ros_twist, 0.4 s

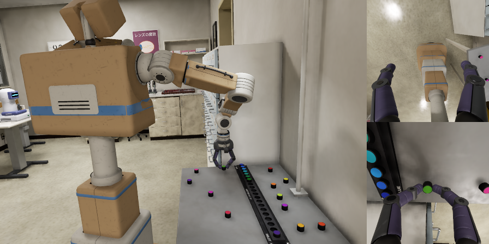R 315 -444 32, 12 3 -99, -26 97 0, 15, tips 0 -17 145, 0 15 146. L 407 48 330, 0 0 -100, 0 -100 0, 126, tips 0 75 146, 0 -74 147. Base. Camera -816 -608 523, 93 29 -22, 29 -96 -6

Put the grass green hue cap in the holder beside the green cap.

right_twist: {linear: {x: -0.126, y: -0.121, z: 0.062}, angular: {x: 0.04, y: -0.14, z: 0.00}}
right_gripper: {position: 0.001}
right_thumb: {thumb_x: 0.000, thumb_y: 0.000, thumb_z: 0.000}
right_index: {index_x: 0.000, index_y: 0.000, index_z: 0.000}
left_twist: {linear: {x: -0.002, y: 0.000, z: 0.001}, angular: {x: 0.00, y: 0.00, z: 0.00}}
left_gripper: {position: 0.126}
left_thumb: {thumb_x: 0.000, thumb_y: 0.000, thumb_z: 0.000}
left_index: {index_x: 0.000, index_y: 0.000, index_z: 0.000}
cmd_vel: {linear: {x: 0.000, y: 0.000}, angular: {z: 0.000}}
